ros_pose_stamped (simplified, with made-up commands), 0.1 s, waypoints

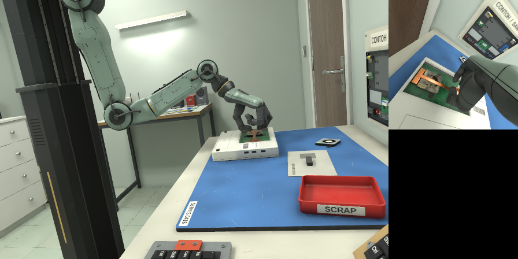R 565 138 52, 4 0 -100, 100 0 4, 6, tips 22 39 128, 24 74 130, 8 53 89, -14 48 80. Base. Camera 723 -813 273, -36 91 -19, 93 34 -14
pose: {position: {x: 0.5652, y: 0.1383, z: 0.0522}, orientation: {x: 0.707, y: 0.707, z: 0.013, w: 0.015}}
gripper: {position: 0.0055}
thumb: {thumb_x: 0.0224, thumb_y: 0.0388, thumb_z: 0.1283}
index: {index_x: 0.0243, index_y: 0.0743, index_z: 0.1303}
middle: {middle_x: 0.0075, middle_y: 0.0526, middle_z: 0.0894}
ring: {ring_x: -0.0135, ring_y: 0.0485, ring_z: 0.0797}
base: {forward: 0.0000, left: 0.0000, turn_left: 0.000}

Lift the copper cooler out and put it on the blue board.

pose: {position: {x: 0.5649, y: 0.1382, z: 0.0285}, orientation: {x: 0.706, y: 0.708, z: 0.011, w: 0.015}}
thumb: {thumb_x: 0.0224, thumb_y: 0.0380, thumb_z: 0.1283}
index: {index_x: 0.0243, index_y: 0.0744, index_z: 0.1303}
middle: {middle_x: 0.0083, middle_y: 0.0528, middle_z: 0.0890}
ring: {ring_x: -0.0135, ring_y: 0.0485, ring_z: 0.0798}
base: {forward: -0.0002, left: 0.0000, turn_left: 0.000}
